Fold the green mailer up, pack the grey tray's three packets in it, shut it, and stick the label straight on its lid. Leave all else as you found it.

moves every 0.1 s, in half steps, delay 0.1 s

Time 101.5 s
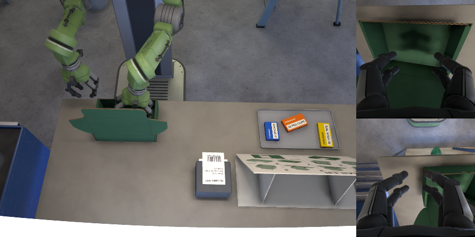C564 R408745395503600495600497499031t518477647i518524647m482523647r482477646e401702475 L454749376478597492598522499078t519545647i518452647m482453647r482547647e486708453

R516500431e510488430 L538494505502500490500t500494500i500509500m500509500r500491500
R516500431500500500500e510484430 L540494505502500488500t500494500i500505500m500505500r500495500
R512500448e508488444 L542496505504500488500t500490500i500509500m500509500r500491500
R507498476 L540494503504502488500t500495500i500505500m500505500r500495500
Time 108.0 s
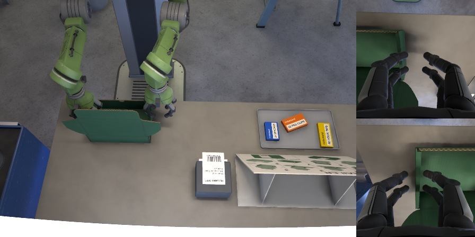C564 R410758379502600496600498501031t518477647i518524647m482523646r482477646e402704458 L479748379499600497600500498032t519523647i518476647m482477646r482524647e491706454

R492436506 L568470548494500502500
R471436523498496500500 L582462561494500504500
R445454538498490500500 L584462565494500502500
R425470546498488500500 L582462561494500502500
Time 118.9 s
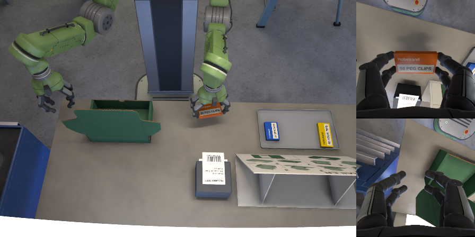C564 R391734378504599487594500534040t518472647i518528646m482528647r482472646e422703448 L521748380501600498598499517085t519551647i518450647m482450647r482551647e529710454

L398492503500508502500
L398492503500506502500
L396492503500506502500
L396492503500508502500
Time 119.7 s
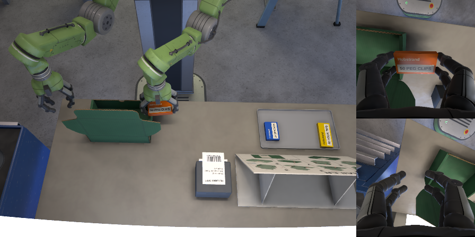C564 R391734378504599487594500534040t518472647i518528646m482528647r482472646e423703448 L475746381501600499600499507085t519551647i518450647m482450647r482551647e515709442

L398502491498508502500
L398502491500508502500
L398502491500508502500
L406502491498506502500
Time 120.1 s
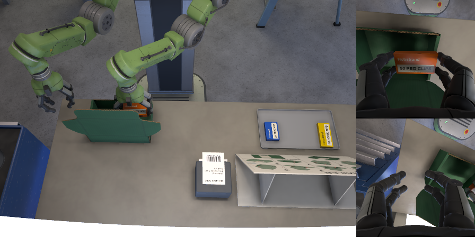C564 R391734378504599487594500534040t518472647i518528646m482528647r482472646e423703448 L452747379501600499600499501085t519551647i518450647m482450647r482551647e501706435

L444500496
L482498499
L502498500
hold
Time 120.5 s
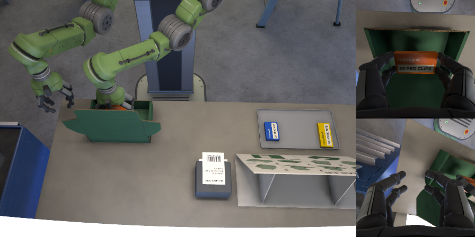C564 R391734378505599487594500534040t518472647i518528646m482528647r482472646e423703448 L439747378501600498600499499085t519551647i518450647m482450647r482551647e493702431

hold
hold
L502498500
L504498500
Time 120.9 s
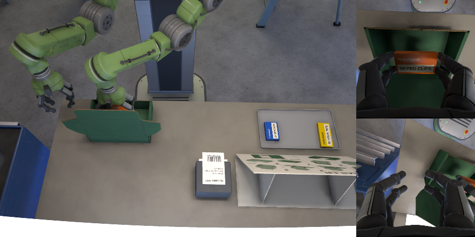C564 R391734378504599487594500534040t518472647i518528646m482528647r482472646e423703448 L439747378500600498600500499085t519551647i518450647m482450647r482551647e493703431

hold
hold
hold
L502530502
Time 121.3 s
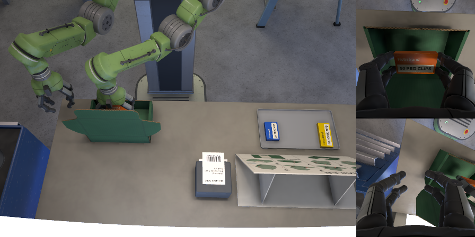C564 R391734378504599487594500534040t518472647i518528646m482528647r482472646e423703448 L439747377500600498600500499085t519551647i518450647m482450647r482551647e493703431

L502560500
L502570500
L502568500
L502558500
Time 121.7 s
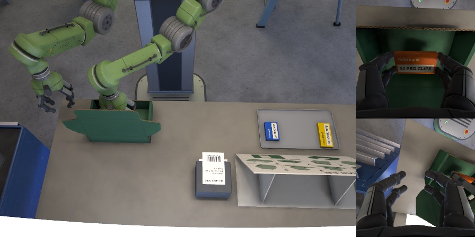C564 R391734378504599487594500534040t518472647i518528646m482528647r482472646e423703448 L439757377501600498600499499085t519551647i518450647m482450647r482551647e494705431

L502544502
L502532504
L502524502
hold
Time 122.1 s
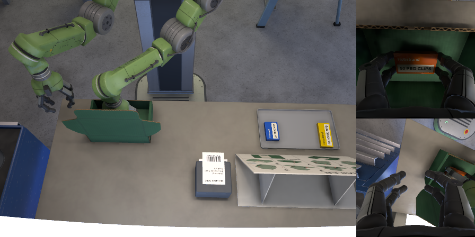C564 R391734378504599487594500534040t518472647i518528646m482528647r482472646e423703448 L439768377501600498600499499085t519551647i518450647m482450647r482551647e495707432

L502502502t500495500i500508500m500509500r500491500
Lt500498500i500503500m500503500r500497500
Lt500501500i500499500m500499500r500501500
L502500502t500501500i500498500m500499500r500501500
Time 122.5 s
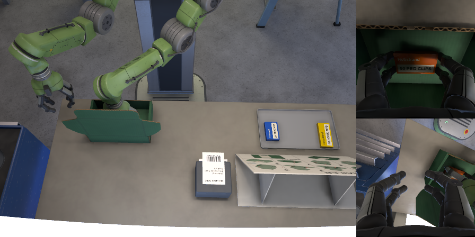C564 R391734378504599487594500534040t518472647i518528646m482528647r482472646e423703448 L439770377500600498600500499087t519552647i518449646m482449647r482552647e495708432

Lt500502500i500498500m500498500r500501500
Lt500502500i500497500m500498500r500502500
Lt500506500i500494500m500494500r500506500
Lt500505500i500492500r500506500
Lt500503500i500492500r500504500
Li500493500r500500499
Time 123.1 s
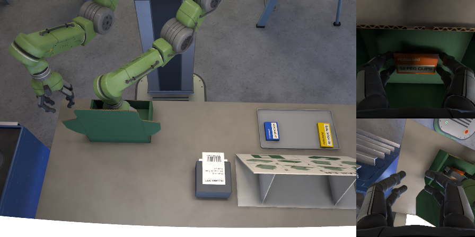C564 R391734378504599487594500534040t518472647i518528646m482528647r482472646e423703448 L439770377500600498600500499099t519558647i518443647m482443647r482558647e495708432

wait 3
Li500499500
Li500500499
Li500501500
hold
L502494502i500502501
L502470502i500503500m500499500
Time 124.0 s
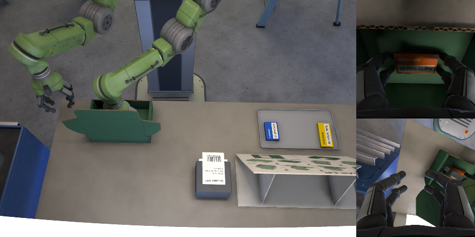C564 R391734378504599487594500534040t518472647i518528646m482528647r482472646e423703448 L439770377500600498600500499103t519558647i518439647m482443647r482557646e495708432

L502442502
L502430502
L502430502
L500428500
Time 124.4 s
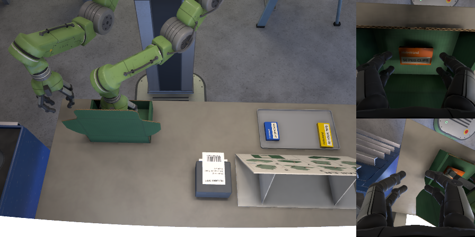C564 R391734378504599487594500534040t518472647i518528646m482528647r482472646e423703448 L439758377500600498600500499100t519558647i518442647m482442647r482557646e495706432

L508436504500502500500
L543458517502514500500
L581480531502526500500
L601492537500530498500
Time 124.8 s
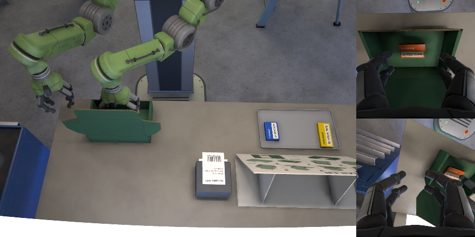C564 R391734378505599487594500534040t518472647i518528646m482528647r482472646e423703448 L445747379499600498600500492100t519558647i518442646m482442647r482557646e496705432

L605494535500532498500
L605496525502532498500
L603498515502532498500
L602500501500532498500
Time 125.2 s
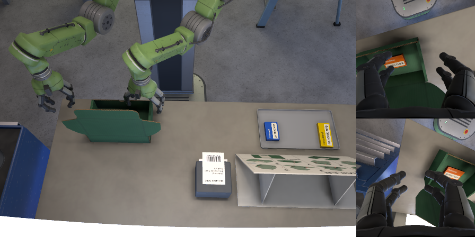C564 R391734378504599487594500534040t518472647i518528646m482528647r482472646e423703448 L467745385499600498595501468100t519558647i518442646m482442647r482557646e511709442

L606502489500532498500t500498500i500501500m500502500r500499501
L608502484500532498500t500497500i500506501m500504500r500493501
L608504484500532498500t500498500i500502500m500501500r500497500
L608506484500532498500i500502500m500501500r500498500
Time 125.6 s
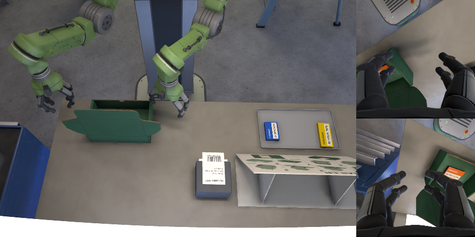C564 R391734378505599487594500534040t518472647i518528646m482528647r482472646e422703448 L490745382498600498584501446095t519556647i518445647m482444647r482554647e522709448

L608508484500532498500t500495500i500507500m500507500r500494500
L606508487500532498500t499500500i500499500m500501500r500502500
L606510487500532498500t500499500i500499500m500501500r500501500
L606512487500532496500t500501500
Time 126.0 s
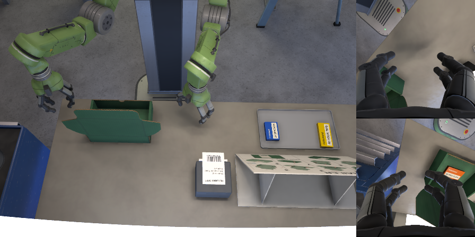C564 R391734378504599487594500534040t518472647i518528646m482528647r482472646e422703448 L512747379498600499569501428090t518554647i518448647m482447647r482552647e528708451

L606510487500532496500t500501500i500498500m500498500r500502500
L604510487500532498500
L606510487498532498500t500500499i500500499m500499500r500500499
L606510487498532498500t500499500i500501500r500499500
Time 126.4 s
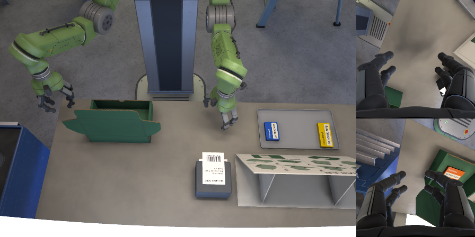C564 R391734378504599487594500534040t518472647i518528646m482528647r482472646e422703448 L535749375498600500549501413094t518555647i518445647m482446647r482555647e532706451

L604510487500530498500
L606510487500532498500
L604508487498532498500
L604508487498532498500
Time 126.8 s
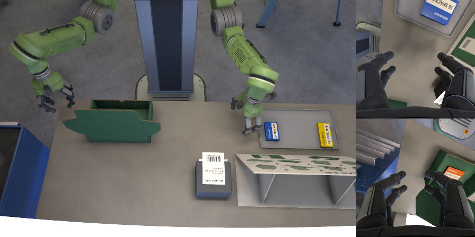C564 R391734378504599487594500534040t518472647i518528646m482528647r482472646e422703448 L558751372498600500527501404092t518554647i518446647m482445647r482554647e537704446

L604510487500532498500
L604510487500532498500
L598508487498528498500
L562504492498518498500
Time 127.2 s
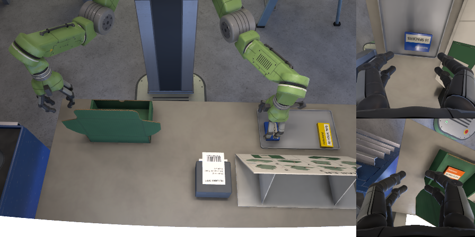C564 R391734378504599487594500534040t518472647i518528646m482528647r482472646e422703448 L580754369498600500504501400092t518554647i518446647m482445647r482554647e546701438

hold
hold
hold
hold
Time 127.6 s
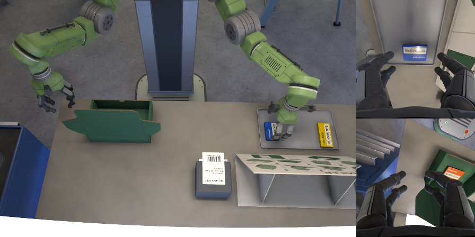C564 R392734378504599487594500534040t518472647i518528646m482528647r482472646e423703448 L586754368498600500498500400092t518554647i518446647m482445647r482554647e549700435

hold
L498500502
L498498502
hold
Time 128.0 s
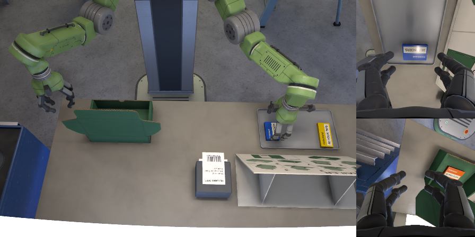C564 R392734378504599487594500534040t518472647i518528646m482528647r482472646e422703448 L585754368498600500498500400092t518554647i518446647m482445647r482554647e549700435

hold
hold
L498528506m500499500
L498554508t500496500i500506500m500505500r500494500
L498556508t500498500i500502500m500501500r500498500
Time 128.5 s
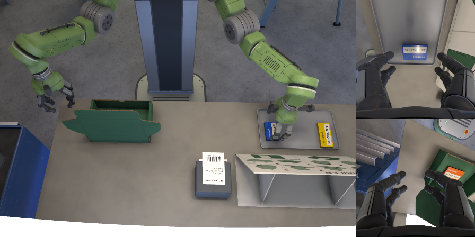C564 R391734378504599487594500534040t518472647i518528646m482528647r482472646e423703448 L585756368498600500498500400092t518554647i518446647m482445647r482554647e549701436

L500544506i500502500m500502500r500498500
L498536504t500495500i500507500m500507500r500493500
L498528502t500501500i500502500m500501500r500498500
L500516502t500501500i500498500r500502500
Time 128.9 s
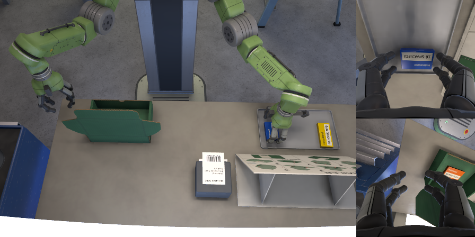C564 R392734378504599487594500534040t518472647i518528646m482528647r482472646e422703448 L585767369498600500499500400085t518551647i518450647m482449647r482550647e548705437

hold
hold
Lt500497500i500503500m500502500r500497500
Lt500491500i500509500m500508500r500491500
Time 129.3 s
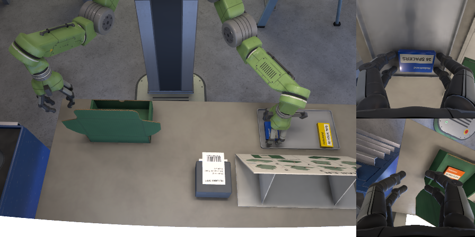C564 R391734378504599487594500534040t518472647i518528646m482528647r482472646e422703448 L585769369499600500498500400086t518551647i518450647m482449647r482551647e548706437

Lt500488500i500511500m500511500r500489500
Lt500499500i500502500m500501500r500499500
Lt500498500i500507500m500505500r500494500
Lt500494499i500512499m500511499r500489499
Lt500491499i500514499m500514499r500486499
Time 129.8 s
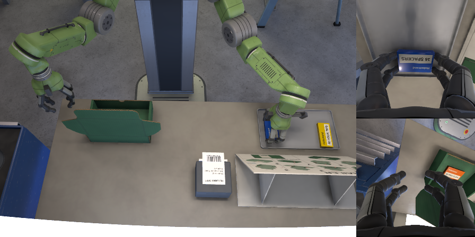C564 R391734378504599487594500534040t518472647i518528646m482528647r482472646e422703448 L585769369499600500498500400073t518544647i518456647m482455647r482544647e548706437

Lm500512499
L500500502
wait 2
L500470502
L500440502
L500428502
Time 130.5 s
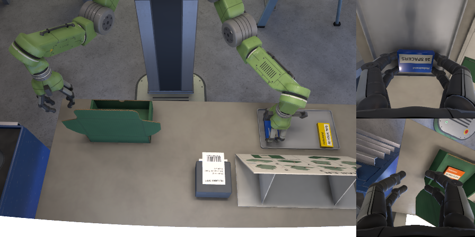C564 R391734378504599487594500534040t518472647i518528646m482528647r482472646e422703448 L585767369499600500498500400070t518543646i518457647m482457647r482543647e548705437

L492432502500498500500
L456452507500486500500
L416476513500474502500
L396488515502470502500
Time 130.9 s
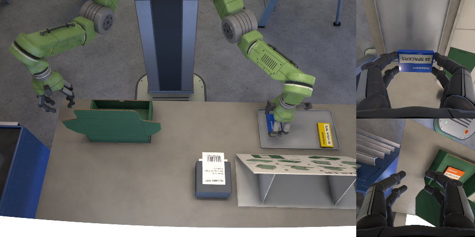C564 R392734378504599487594500534040t518472647i518528646m482528647r482472646e422703448 L581754370499600499503499400070t518543647i518457647m482457647r482543647e546702438

L392490516502468500500
L394490515500468500500
L396490515500468502500
L396490513500468502500
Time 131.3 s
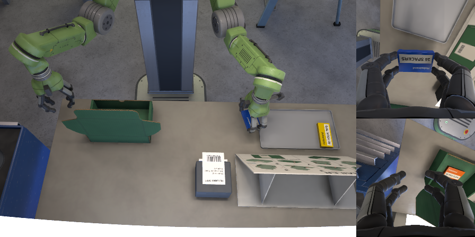C564 R391734378504599487594500534040t518472647i518528646m482528647r482472646e422703448 L558751373499600499526499404070t518543647i518457647m482457647r482543647e538705446

L396490513500468502500
L396490515500468502500
L396490515500468502500
L396490515502468502500
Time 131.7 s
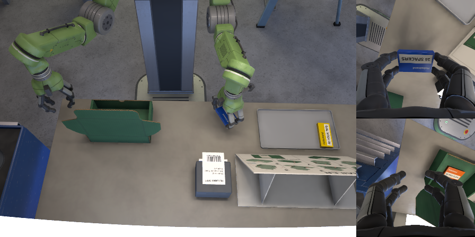C564 R391734378504599487594500534040t518472647i518528646m482528647r482472646e422703448 L536749376499600498549499413070t518543647i518457647m482457647r482543647e532707451

L396490515502468502500
L396488513500470502500
L396490513500470502500e480496493
L396492515500468502500e478492491
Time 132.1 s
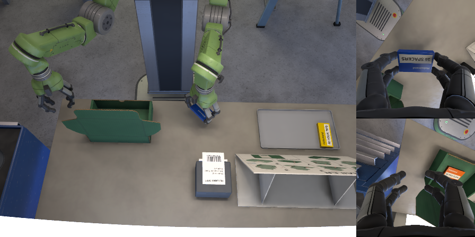C564 R391734378504599487594500534040t518472647i518528646m482528647r482472646e422703448 L513747379500600499568499427070t518543647i518457647m482457647r482543647e528708452

L399492517500468502500e476492489
L399494519500468502500e473498485
L399496519500468502500e467500483
L399498517500468502500
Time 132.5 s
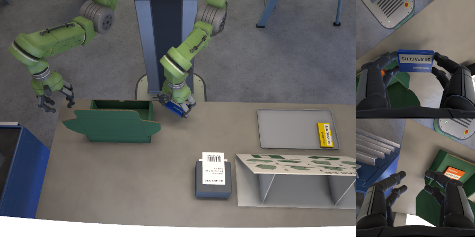C564 R391734378504599487594500534040t518472647i518528646m482528647r482472646e423702448 L491745383500600499584499445070t518543647i518457647m482457647r482543647e523707449

L398498513500470502500
L398500505500470502500
L400502495500468502500
L401502481498468502500
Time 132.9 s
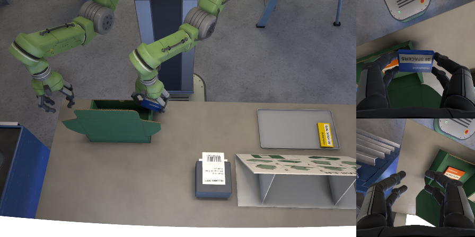C564 R391734378504599487594500534040t518472647i518528646m482528647r482472646e423703448 L468746385501600499594499467070t518543647i518457647m482457647r482543647e513707444

L403504471498468502500
L403504467498468504500
L411502469500472504500
L445498480498482502500
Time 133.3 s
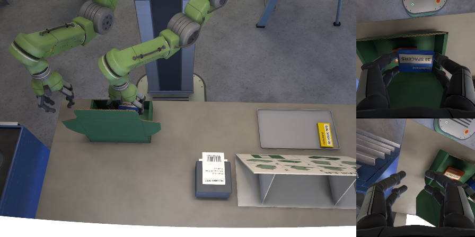C564 R391734378504599487594500534040t518472647i518528646m482528647r482472646e423703448 L446747380501600498600499491070t518543647i518457647m482457647r482543647e498704434

L484498493498494502500
hold
hold
hold
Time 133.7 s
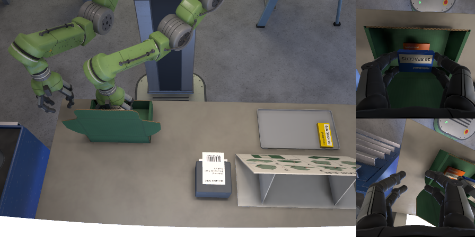C564 R391734378504599487594500534040t518472647i518528646m482528647r482472646e423703448 L439747377501600498600499499070t518543647i518457647m482457647r482543647e493702431

hold
hold
L502498500
L504498502
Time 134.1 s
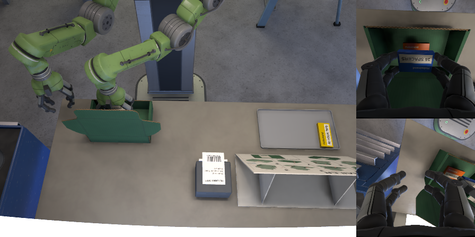C564 R391734378504599487594500534040t518472647i518528646m482528647r482472646e423703448 L439747377500600498600500498070t518543647i518457647m482457647r482543647e493702431

hold
hold
hold
L502536498
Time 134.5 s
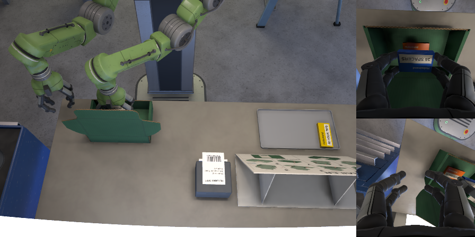C564 R391734378504599487594500534040t518472647i518528646m482528647r482472646e423703448 L439747377500600498600500498070t518543647i518457647m482457647r482543647e493702431

L502570496
L502574496
L502562498
L502548500
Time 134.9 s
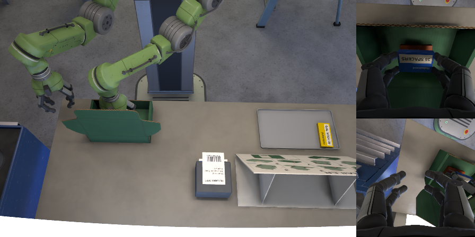C564 R391734378504599487594500534040t518472647i518528646m482528647r482472646e423703448 L439759376501600499600499498070t518543647i518457647m482457647r482543647e494705431

L502532502
L502514502
Lt500495500i500509499m500509499r500491499
Lt500498500i500503500m500503500r500497500
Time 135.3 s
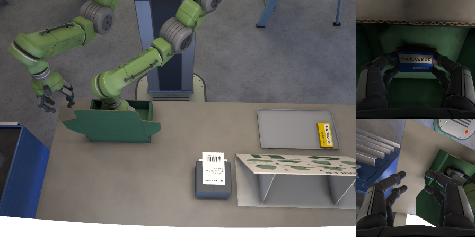C564 R391734378504599487594500534040t518472647i518528646m482528647r482472646e423703448 L439766376500600498600500498070t518543647i518457646m482457647r482543647e494706431

Lt500501500i500499500m500499500r500501500
Lt500501500i500499500m500498500r500501500
Lt500502500i500498500m500498500r500502500
Lt500502500i500498500m500498500r500502500
Lt500506500i500494500m500495500r500506500
Lm500495500r500508500
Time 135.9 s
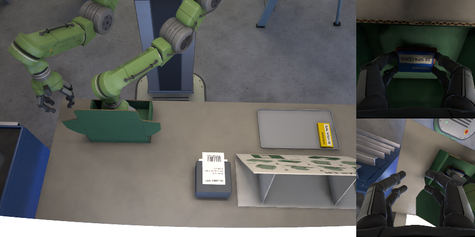C564 R391734378504599487594500534040t518472647i518528646m482528647r482472646e423703448 L439766376500600498600499498076t518546647i518454646m482454647r482545646e494706431

Lr500509500
Lt500501500r500503500
hold
Lr500498500
hold
Lr500499500
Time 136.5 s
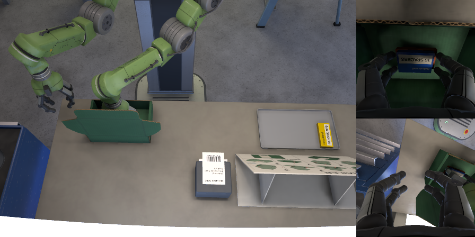C564 R391734378504599487594500534040t518472647i518528646m482528647r482472646e423703448 L439766376500600498600500498085t518551647i518450646m482450647r482551647e494706431

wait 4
L502498504
hold
hold
L502498502
hold
L502478502
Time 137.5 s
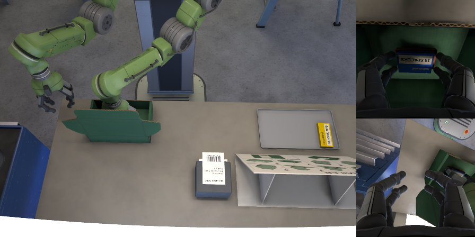C564 R391734378504599487594500534040t518472647i518528646m482528647r482472646e423703448 L439766376500600498600500498085t518551647i518450646m482450647r482551647e494706431

L502442502
L502418502
L502412502
L524428511
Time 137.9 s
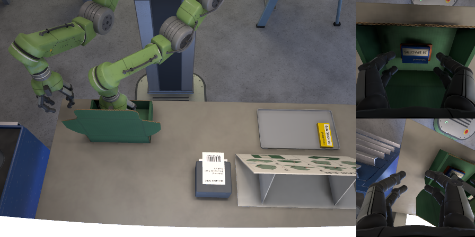C564 R391734378504599487594500534040t518472647i518528646m482528647r482472646e423703448 L439754376500600498600500498085t518551647i518450646m482450647r482551647e494704431

L561462526
L589488535
L599494537
L599494533t500499500i500503500m500502500r500498500
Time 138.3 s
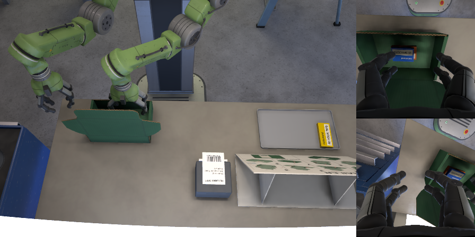C564 R391734378505599487594500534040t518472647i518528646m482528647r482472646e423703448 L453746381499600498600500498085t518551647i518449646m482449647r482551647e501706436

L599496525502502498500t500495500i500509500m500508500r500492500
L600498511t500499500i500502500m500501500r500498500
L602498499t500495500i500507500m500507500r500493500
L604500491t500501500i500497500m500498500r500502500
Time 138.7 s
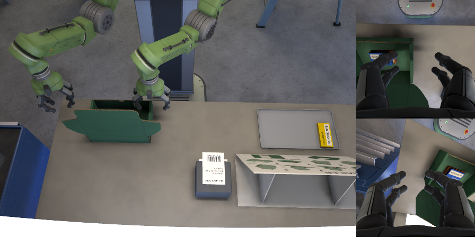C564 R391734378505599487594500534040t518472647i518528646m482528647r482472646e422703448 L474745385499600498600501497078t518548647i518454646m482453647r482547647e515709444

L604502485
L604502485t500502500i500499500m500500499r500501500
L604502487t500497500i500507500m500507500r500493500
L604504489500502498500t500498500i500501500m500501500r500498500
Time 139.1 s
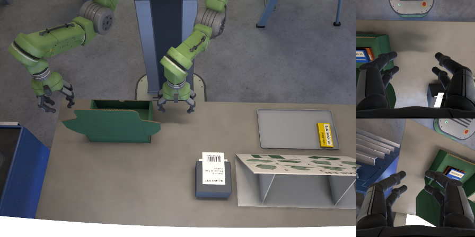C564 R391734378505599487594500534040t518472647i518528646m482528647r482472646e422703448 L496745381499600498600501497079t518548647i518454646m482454646r482547647e523709449

L604506489t500495500i500505500m500504500r500495500
L604506489t500499500i500497500m500497500r500502500
L602506489
L602508491r500503500
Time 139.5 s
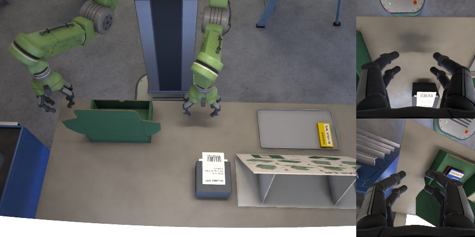C564 R391734378504599487594500534040t518472647i518528646m482528647r482472646e422703448 L518746378499600498600501496072t518544647i518457647m482456647r482543647e529709451

L604506491t500501500
L604506491t500498500i500504500m500504500r500496500
L602506491t500494500i500510500m500510500r500490500
L602506491500502498500t500498500i500502500m500502500r500498500
